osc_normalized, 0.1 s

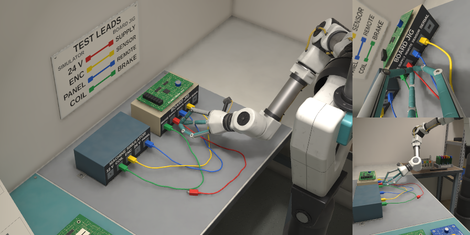R 581 -239 45, 88 0 -47, -47 0 -88, 1, tips 0 1 199, 7 7 201, -6 7 201. Base. Camera -284 1001 1407, 44 -61 -66, -81 -59 1

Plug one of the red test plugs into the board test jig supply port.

[0.015, -0.001, 0.007, 0.000, 0.000, 0.000, 0.98, 0.000, 0.000, 0.000, 0.000, 0.000, 0.000, 0.000, 0.000, 0.000, 0.000, 0.000, 0.000]
